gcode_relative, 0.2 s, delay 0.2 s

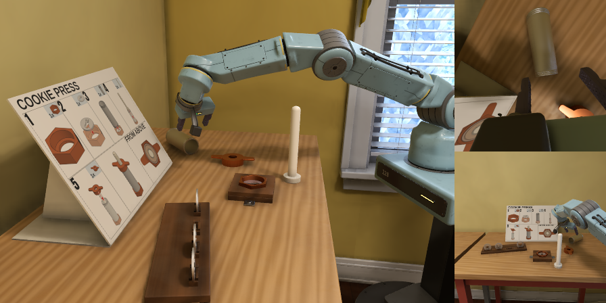R 784 -166 955, 16 -55 -82, -95 -33 3, 72. Base. Camera 918 922 1256, -23 -92 -33, -97 24 0

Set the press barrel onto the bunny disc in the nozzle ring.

G4 P0
